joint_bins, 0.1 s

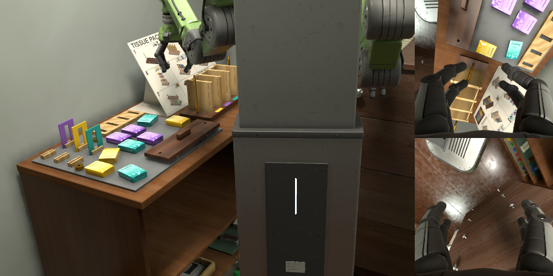R joints 0 -33 53 97 110 159 80, 368 -193 149, 0 0 -100, 87 50 0, 126, tips 18 -74 147, 18 74 147, -18 74 147, -18 -74 147. L joints 32 -20 70 69 105 165 -21, 405 403 211, 2 0 -100, 6 100 0, 60, tips 18 38 147, 18 -38 147, -18 -38 147, -18 38 147. Torso joints 766. Base. Camera -1170 -11 672, 89 19 -41, 17 -98 -7

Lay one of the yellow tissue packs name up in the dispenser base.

128 128 128 128 128 128 128 255 128 128 128 128 128 128 128 128 128 128 128 128 128 128 128 128 128 128 128 122 128 128 128 128 128 128 128 128 128 128 128 128 128 132 122 136
